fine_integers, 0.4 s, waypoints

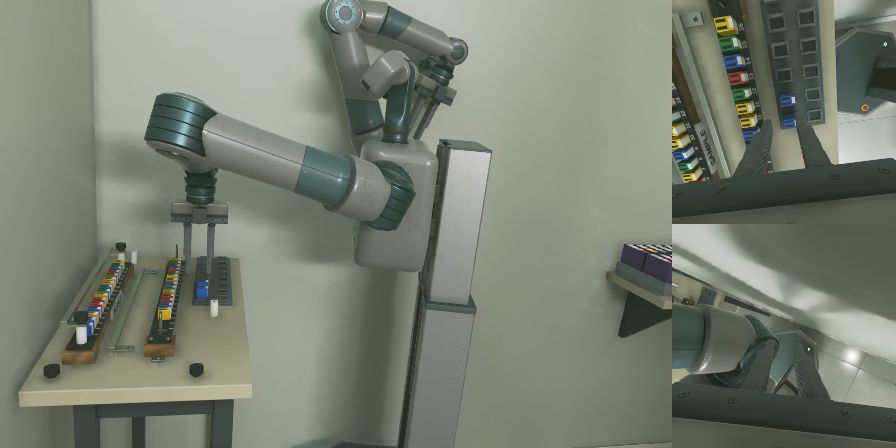R -7 -304 416, 33 -6 -94, -83 -50 -26, 30. L 495 125 83, 0 0 -100, -96 -28 0, 37. Base. Camera 106 1353 545, 5 -97 -25, -99 -8 9
-710,-30391,41628,-25736,15103,-4804,3045,49455,12462,8314,-25080,18857,49,3673,0,0,0

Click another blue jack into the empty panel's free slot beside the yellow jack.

-705,-30455,41602,-25733,15100,-4797,3045,49209,9365,6078,-25119,18887,-25,3673,-7,0,-1
